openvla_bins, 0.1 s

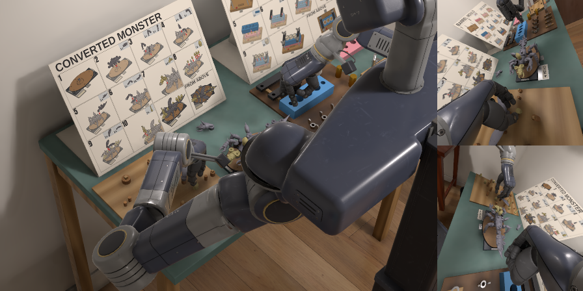R 190 -109 1784, -1 68 73, -98 14 -14, 0, tips 21 44 80, 18 47 124, 6 43 74, -10 40 66, -22 39 59. L -55 72 1693, -1 69 72, -25 70 -67, 16, tips 15 -31 125, 23 -62 125, 6 -63 125, -10 -41 66, -21 -39 59. Base. Camera 1345, 1 -68 -73

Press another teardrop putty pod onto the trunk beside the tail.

128 128 128 128 128 128 0 128 128 128 128 128 128 128 128 128 128 128 128 128 128 128 128 131 131 128 128 128 42 128 128 128 128 128 128 128 128 128 128 128 128 128 128 128 128 128 128
